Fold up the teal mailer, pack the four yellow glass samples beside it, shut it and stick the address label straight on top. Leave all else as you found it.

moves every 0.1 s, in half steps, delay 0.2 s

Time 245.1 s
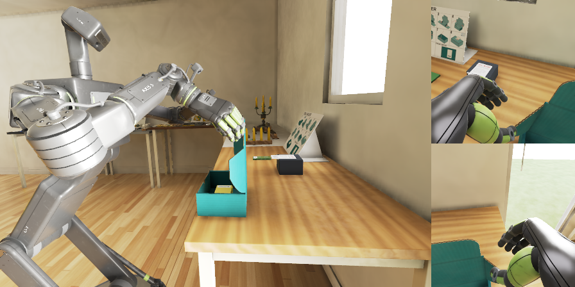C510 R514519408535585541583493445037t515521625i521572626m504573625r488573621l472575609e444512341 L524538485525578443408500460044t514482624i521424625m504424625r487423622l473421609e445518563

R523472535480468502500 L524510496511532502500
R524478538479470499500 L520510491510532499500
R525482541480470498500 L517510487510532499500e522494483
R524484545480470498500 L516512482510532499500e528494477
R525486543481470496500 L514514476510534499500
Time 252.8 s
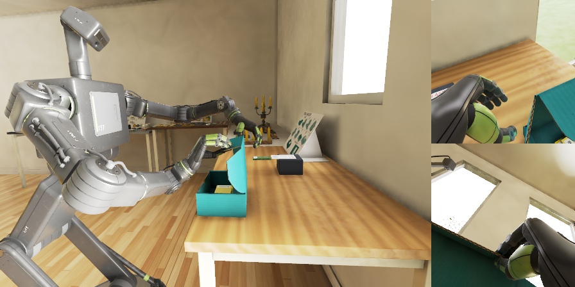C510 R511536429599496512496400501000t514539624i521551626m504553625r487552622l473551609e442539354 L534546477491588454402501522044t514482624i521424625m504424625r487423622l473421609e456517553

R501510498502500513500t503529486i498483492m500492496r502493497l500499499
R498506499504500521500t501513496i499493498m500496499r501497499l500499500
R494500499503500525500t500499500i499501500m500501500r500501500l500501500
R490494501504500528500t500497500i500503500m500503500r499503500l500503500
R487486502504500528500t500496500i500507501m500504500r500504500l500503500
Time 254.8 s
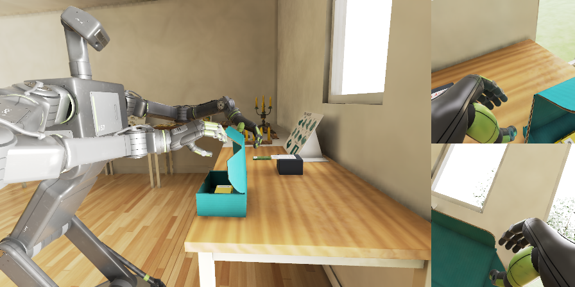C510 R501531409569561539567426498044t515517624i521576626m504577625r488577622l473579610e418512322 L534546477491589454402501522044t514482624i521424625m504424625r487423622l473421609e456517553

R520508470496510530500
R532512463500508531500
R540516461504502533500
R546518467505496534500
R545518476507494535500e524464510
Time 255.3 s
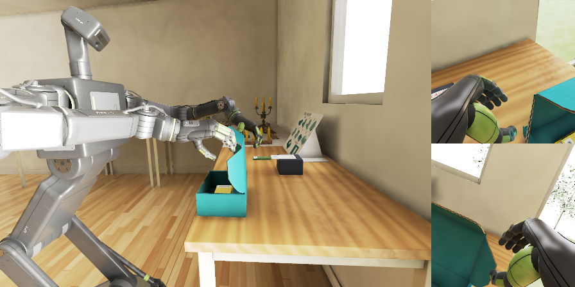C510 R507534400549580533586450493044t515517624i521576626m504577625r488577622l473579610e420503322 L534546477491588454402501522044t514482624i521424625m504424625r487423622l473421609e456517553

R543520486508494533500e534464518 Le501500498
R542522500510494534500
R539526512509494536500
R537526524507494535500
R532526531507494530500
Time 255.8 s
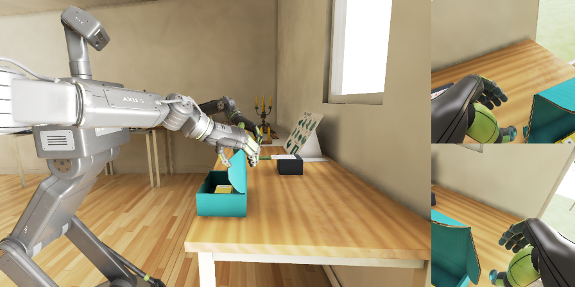C510 R519540397519589542598481496044t515517624i521576626m504577625r488577622l473579610e430495327 L534546477491589454402501522044t514482624i521424625m504424625r487423622l473421609e456517553

R519516523506496518500
hold
R496496500500500500500 L496496500
hold
hold
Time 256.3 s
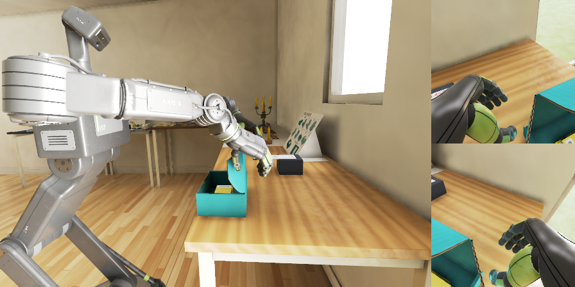C510 R525545402501589546600499500044t515517624i521576626m504577625r488577622l473579610e438494333 L534546477490588454402501522044t514482624i521424625m504424625r487423622l473421609e456517553

hold
hold
R497500501
R496498502
hold
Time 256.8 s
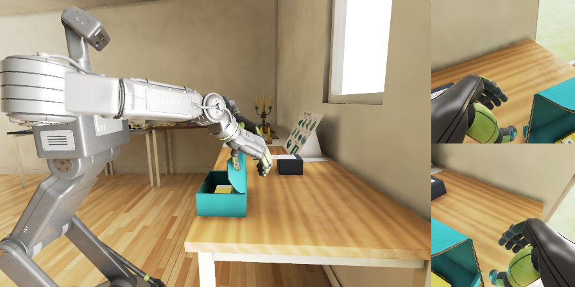C510 R525545402501589546600499500044t515517624i521576626m504577625r488577622l473579610e438494333 L534546477490588454402501522044t514482624i521424625m504424625r487423622l473421609e456517553

hold
hold
R489498510500496500500 L492498498498508499500
R480500518500494500500 L485498493499516497500
R474500519499492497500 L481498493499518497500
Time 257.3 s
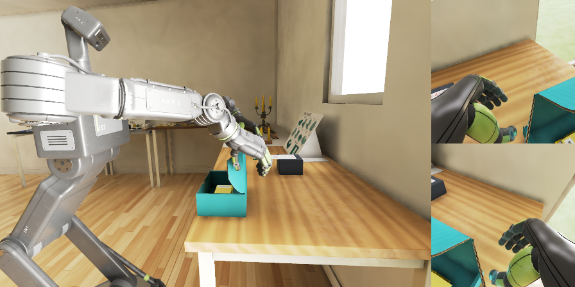C510 R524545403501589546600499501044t515517624i521576626m504577625r488577622l473579610e438494333 L533546477490588454403501524044t514482624i521424625m504424625r487423622l473421609e455517553

R473500521499490497500 L480498490499520497500
R471500532499486497500e506494506 L470500480500522496500
R471502541499480497500 L463502468500520496500
R475502541499482495500 L466504470500518496500
R480504533500486493500 L472504476499514495500t501500500
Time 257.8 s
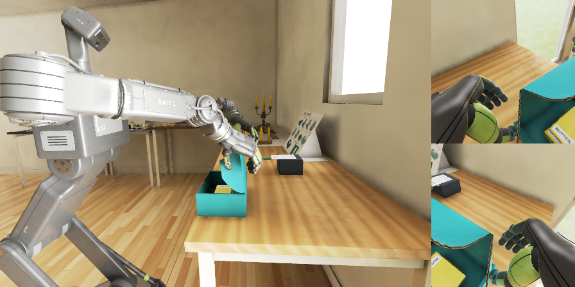C510 R517546411497589545599496513043t513519624i521576626m504577625r488577622l473579610e438494333 L526547472484589457409504542044t514482624i521424625m504424625r487423622l473421609e455519554

R483506527499488495500t503498500 L476506478499512495500
R482508526499490495500t504497500 L475506480500510493500t502501500
R471512520498494487500 L468512488498506487500
R462520512497498482500t504497501i500501500m500501501r500502500l500502500 L461520500497502482500t503503500i500498500m500498500r500498500l500498500e469504528
R457524509498500480500t504498501i500501500m500501501 L457524505496500479500
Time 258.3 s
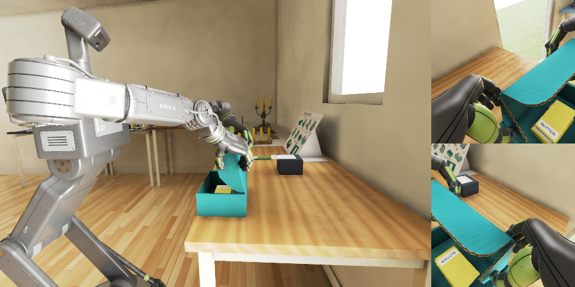C510 R512548418500590543597489523046t514516624i521577626m504577625r488577622l473579610e439496334 L519550467487590458415512551044t514482624i521424625m504424625r487423622l473421609e453521555

R459528510499500478500t504496501i500502500m500504500r500504500l500504499 L460526504496500479500t503505501i500496500m500496500r500496500l500496500
R463540508498500476500i500502499 L463538503497500477500t503505501
R468542506497500475500t503498500l500502500 L468542502496500476500
R479528504i499500500 L479528499497500486500t502503500
R492510502500502496500t501501499m500499500r500497500l500496500 Lt502501500
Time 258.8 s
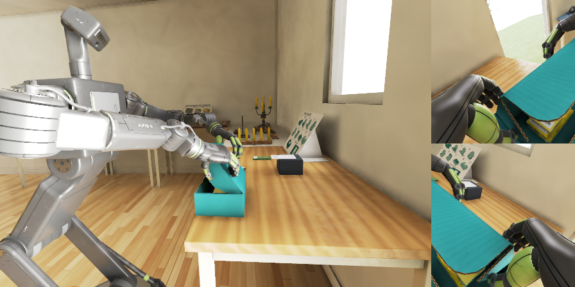C510 R503557420519589541592469525056t516511625i521582625m504581625r488581622l473583609e432509329 L510559469506589455420531551054t515488625i521419625m504419625r487419622l473417609e441525563

Rt500509499i500496500m500497499r500495500l500495500 L498500499500500500500i500501500
Rm500497500 Lt501496500i500502500m500501500r500505500l500505500
R499498495498502503500t500506500i500497500m500498500r500498500 Lt500491499i500504500m500502499
R501474475496510511500t501499500i499500500m500500501r500501500l500501500
R508446456491518518500t501494500i499502500m500502500r500504500l500503500 Lt501492499i500504500m500502500r500502500l500502500
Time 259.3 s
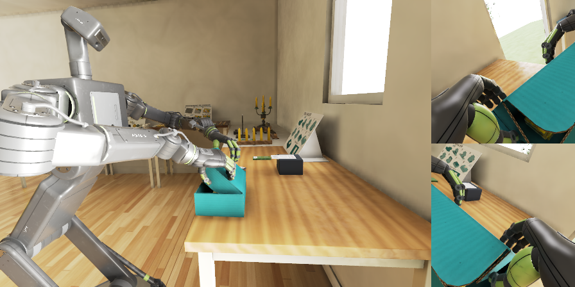C510 R502558420521589540592468524051t514515624i521582625m504581625r488577622l473579609e431511329 L510560468508589455420533551054t515488625i521419625m504420625r487422622l473421609e440525564

R511424470489522522500t501492500i500505500m500505500r500506500l500505500e517422503 Li500505500m500503500r500502500l500502500
R510420499490522524500m500506500r500509500l500509500e537424524 Lt501495500r500503500e501502498
R500436531492522525500e551442543
R489460554493522524500e561458558 Lt501498500
R476488570494522525500e565470567 Lt501500500i500503500m500501500
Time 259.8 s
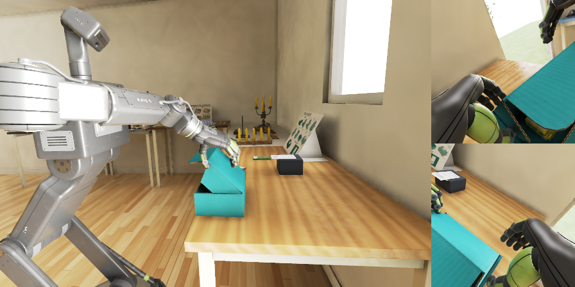C510 R504542417509595531599489507064t515507624i521586625m504586626r488586622l472588609e437494333 L510560468508589455420533551046t514482624i521420626m504422625r487426622l473423609e440525564

R469504582496522526500 Lt501501500i500502500
R466512587497524524500t506503501 Lt501502500i500501500
R470516577497520521500t501501500
R479520546497512512500
R493522512 L500496500502502501500t502501500i499500500m500499500r500499500
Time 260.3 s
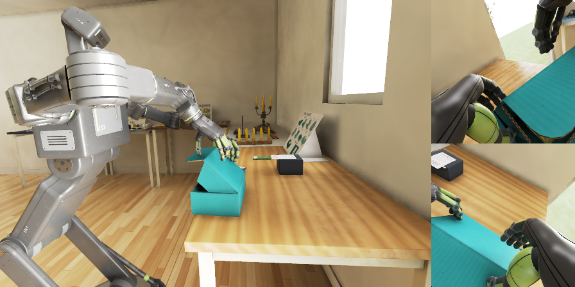C510 R496543438491596527598513486065t516507624i521586625m504586626r488587622l473589609e454490354 L510560469508589454420533551047t514484624i521421626m504422625r487427622l473424609e440525564

R498514496501500498500 L522484513507512500500t502505501i500496500m500495500r500494500l499496501
L546470528512524500500t502512501i500489500m500488501r500484501l499488500
L555464529513530498500t501516500i500484500m500484500r500479500l499481497
L551466524511532497500t500513500m500487500
Rt498501500 L546474509511532497500
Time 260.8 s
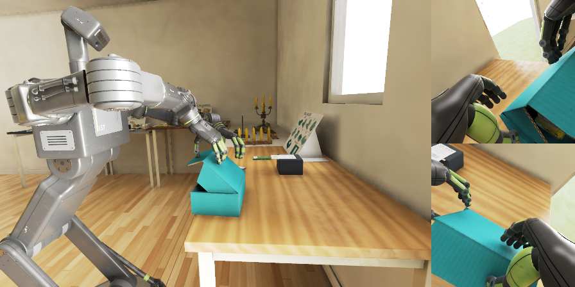C510 R495546440491596527598514485065t516506624i521586625m504586626r488587622l473589609e456491356 L518556474501592461429529565069t515495625i521411626m504411626r487412623l472411609e446521561

L538482491514532497500r500497499
Rt499501501 L530492469514532497500l500499500
L525498454512532496500
Rt499501501 L520506440511532493500
L516512430511530493500
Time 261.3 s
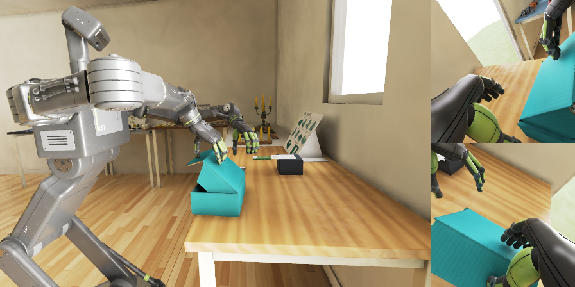C510 R495546440491596527598514485065t515507625i521586625m504586626r488587622l473589609e456491356 L528553470492596472454522586083t515502625i521405626m504404625r487404621l472403606e460520546

Rt499501500 L514516427511530493500
L513518428512530491500
Rt499501499 L510524433512530491500
L506530440511530490500
L500538449509526485500e514500438
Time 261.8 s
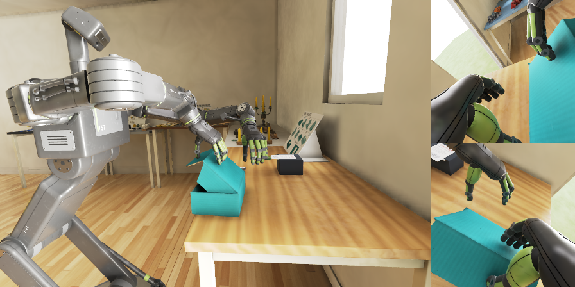C510 R495546440491596527598514485064t515507625i521586625m504586626r488587622l473589609e456491356 L532558451492599485483514598083t515502625i521405626m504404625r487403621l472404607e472519523

L495546455508522479500e505508461
Rt498501500 L489556463507522476500
L484560472508524479500
L475536487504518493500
Rt499501500 L468510499503512507500
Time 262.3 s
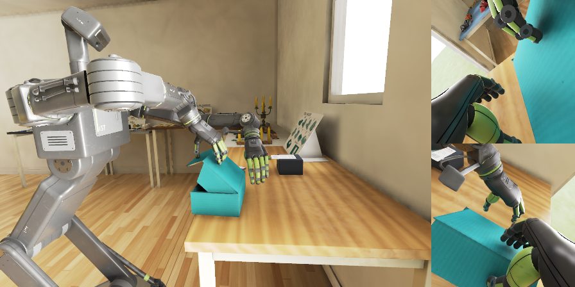C510 R495546440491596527598514485064t515507624i521586625m504586626r488587622l473589609e456491356 L532572440507600493509506599083t515502625i521405626m504404625r487403621l472404607e473523511

L478496505502506508500
L489496503
hold
Rt500501500 L498498499
hold
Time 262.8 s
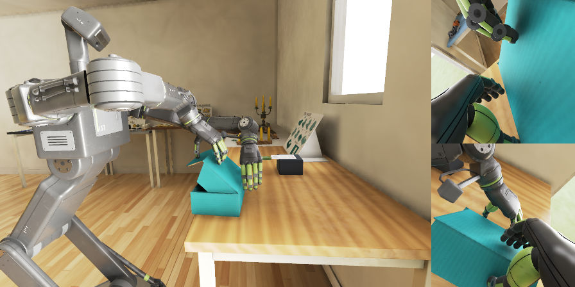C510 R495546440491596527598514485064t514507624i521586625m504586626r488587622l473589609e456491356 L527574440503600495514505599083t515502625i521405626m504404625r487403621l472404607e473524512

R498502499499500495500
R498506499498500487500
R500512500497500477500e502506501
R504518500496500472500e504510505
R510524499496500476500e504516505
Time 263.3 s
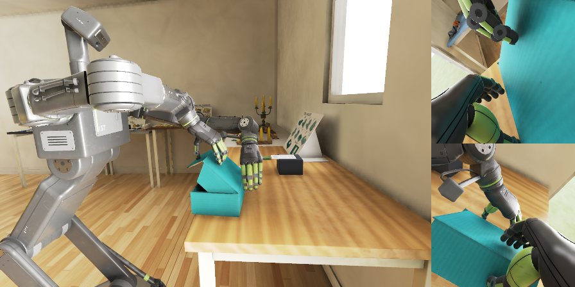C510 R495548440500597526599504485065t515507624i521586625m504586626r488587622l473589609e456492356 L527574440503600495514505599083t515502625i521405626m504404625r487403621l472404607e473523511

R516526496498500485500e502520504
R524524496500500496500e500518500
R528520496501500505500t500505501e502512501 Le501496498
R521514496t500507501e502508501
Rt500508501
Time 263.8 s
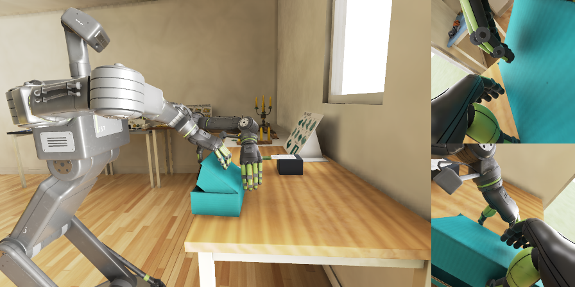C510 R500554439508597524599496485069t515503624i521586625m504586626r488587622l473589609e456496356 L527574440503600495514505599083t515502625i521405626m504404625r487403621l472404607e473524511

Rt501510501
Rt501510500
Rt501510500 Li501499500
R500500500499502497500
R495504504498502492500t501509500
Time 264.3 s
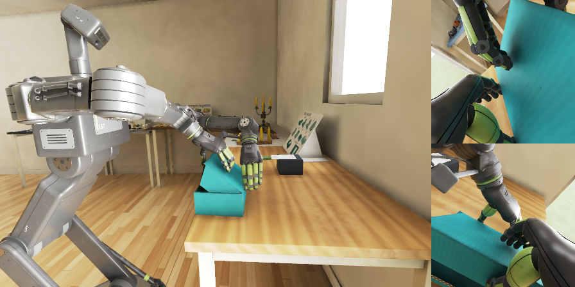C510 R501555439507597525599496485066t515506624i521586625m504586626r488587622l473589609e456496356 L527574440503600494514505599083t514502625i520404626m504404625r487403621l472404607e473522511

R487510511498502485500 Lt501498500i501501500m500501500
R485512514496504479500 Lt501493501i501504501m500502500
R483514513496504479500 Lt501488501i500506501m500504500
R484520511499502483500t501505500 Lt501491501m500503500
R483524509499500486500t501504500m501496499 Lt501497500i501502500m500501500
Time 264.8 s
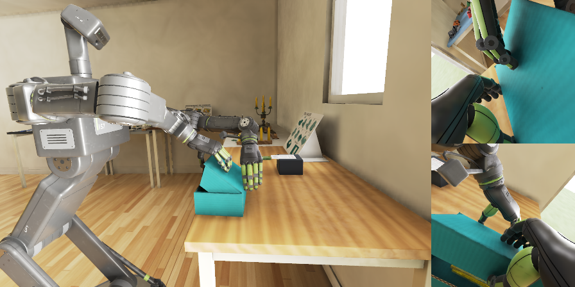C510 R499557440521595521597483482063t515510624i521586625m504589626r487589622l473589609e458499360 L527574440503600494514505599076t514497625i520406626m504406625r487403621l472404607e473522511

R484524507499498490500t502503500r500498500 Lt501503500i501500500m500499500
R487524506m500494499r500497500 Lt501505500i501498500m500498500
R487522506m500493500r500496500e502510508 Lt501505500
R487518506t501504500 Lt501504499
R490512505m501492500r500495500 Lt501503499i501499499m500499500
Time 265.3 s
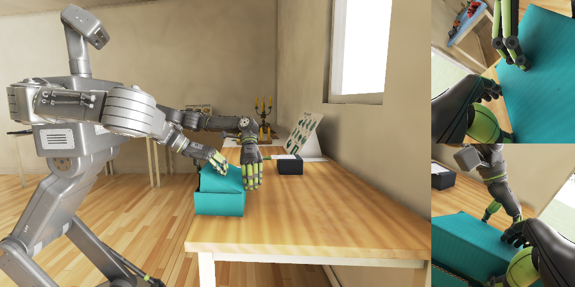C510 R497562441529593520595474483066t516508624i521586625m504590625r487589621l473589609e459504362 L527574440503600495514505599075t514496626i520407626m504406625r487403621l472404607e473522511

Rm501491500 Lt501500500i501500500
Rt500505500m501490500r501494500 Lt501501500
Rm500489500 Li501499500
Rr501494500 Lt501502500
Rm500488499r500494500
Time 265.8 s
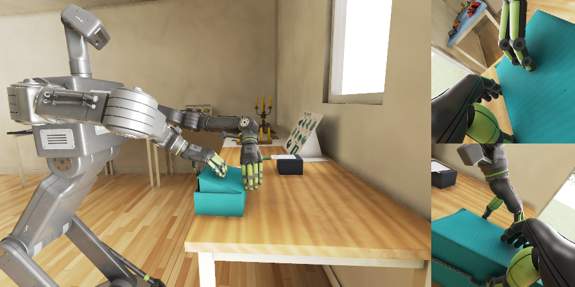C510 R496563441529593520595474483067t516506624i521586625m504590625r488588621l473589609e459505362 L527574440503600495514505599078t514498625i520406626m504405625r487403621l472404607e473522511

Rt500507500
R495502504502500504500t499499501i500508500m500496500r500503501l500507497 L499494502t501502500
R492498509508500510500t499496501i500509500m500500501r500506501l500508497 L511480504499500495500
R491494515512498514500t500495501m500502500r500508500 L522460511499500490500t500496500i500503500m500503500r500509500l500506502
R490492517514498515500t500494500i500503500m501502500r500507500 L519440535502502497500t500486500i500508500m500506500
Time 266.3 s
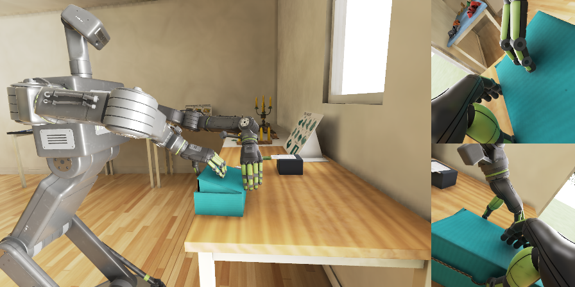C510 R496563442527594522596476482072t515504625i521593625m504590626r488590622l473594607e459505362 L528572440504600494514505599081t515501625i521406626m504405625r487403621l472404607e473522511

R487494518513498513500m501501500r500504499 L506430555504504505500t501475499i500513500m500508499
R473502514509498508500t500498499 L493432570504506509500t500496499i500508500m500510500r500508500l500508500
R461514511m500499500 L480446576505508510500t500493499i500510499m500512500r500512500l500508499
R454522510e503518511 L466466583t499499500i500511500m500512501r500512500e486486566
R455524508m499497500e503518514 L455480583503500502500t500491500i500512500m500512500r500512500l499509499e474496585
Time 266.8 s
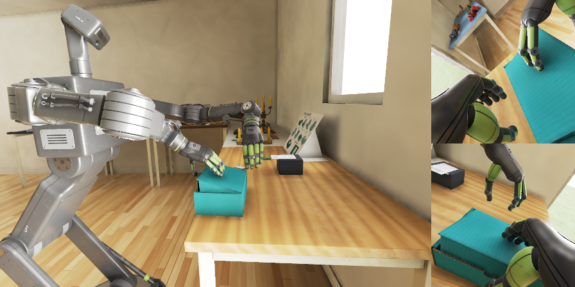C510 R490563446519593531597486482083t515498624i521596625m505596626r488597621l473597606e458507361 L529556456501600497518502598053t515486624i521419626m504417625r487418621l473419610e473514520

R463526508e501522510 L448490586503500502500t500494499i500503499m500502499r500505500l499504500e465500589
R474526505r499498501e499522509 L452494576503500502500t501482496i500508498m500505498r500504500l500505500e464504574
R486516501 L472496542t500499500i500502500m500501500
R497502498 L489500510t501492499i500507500m500505500
R505480496m499499500r499496501 Lt499506502i500498501m500502501
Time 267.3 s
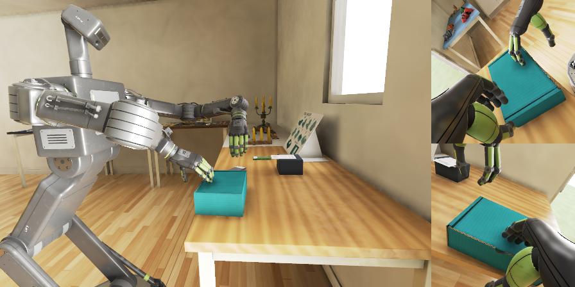C510 R483569448520593531597485482083t515498624i521596625m504595625r488599621l473597606e458511363 L519553476501600500518500598025t516470623i521432624m504428624r487429621l473427609e465514541

R513458494r499495501 Lt500494499i500502500m500501500
R516444496m500501500r500499500e502460489 Lt499505501i500497500
R514448497m501502500e501462494 Li500498500
R507468497r501502499 Lt500506501
Rm500501500
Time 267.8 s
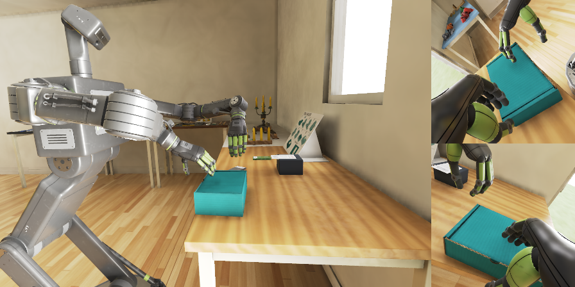C510 R486559447519593531597486482082t515498624i521596625m504595625r487595622l473597606e459504362 L519554476500600500519500598028t515473624i521431625m504430625r487429621l473427609e465514541

R498498499
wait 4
R498498496
hold
hold
hold
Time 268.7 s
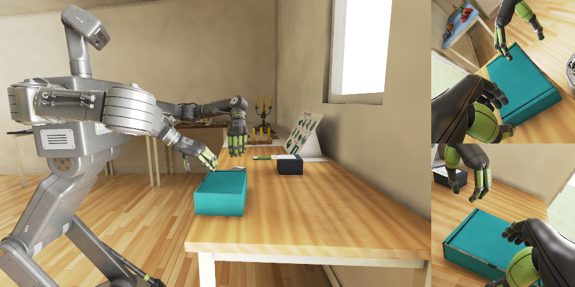C510 R486558447519593531597486482083t515498624i521596625m504596625r488597621l473597606e458503361 L519554476500600500519500598031t515476624i521430625m504430625r487429621l473427609e465514541

Rt500499500i500501500m500499500
Rt500497500i498503500m500483496r500490500l500498501
Rt500493500i496507500m501463483r500466492l502477504
Rt500492499i495508499m502454461r501449469l506450491
Rt500493499m502466458r502456453l507445464
Ri498502499r501478456l503468451
Rl501491466
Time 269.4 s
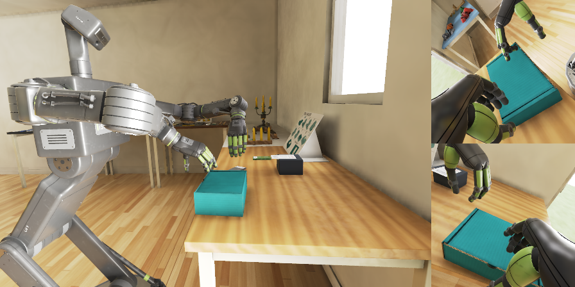C510 R486558447519593531597486482072t514491624i516605624m505551597r489552602l477558605e458503361 L519554476500600500519500598031t515476624i521430625m504430625r487429621l473427609e465514541

Rm500499494r501500491l499503487
Ri500503499r501501497l500501497
Rr501500498l500501497
Rr500500499l501500498
R500496500499500495500t501513501i500491501l501500498
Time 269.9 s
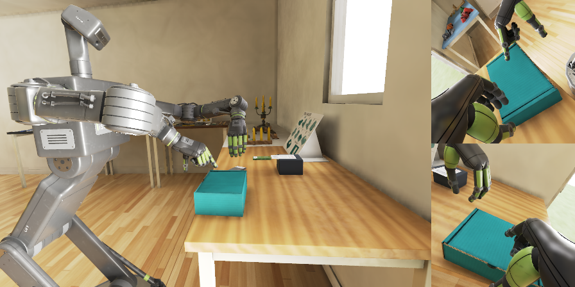C510 R486558447519593531597486482071t515488623i515603625m506543575r490540567l478539562e458503361 L519554476500600500519500598031t515476624i521430625m504430625r487429621l473427609e465514541

R505488503494500482500t501517501i500488501
R509482505490498473500t500515501i500488501
R509482508489496468500t500513500i500494499e511494528
R510486506491496464500t500514500i500492499e510496530
R510490506491498464500t500513500i500490499
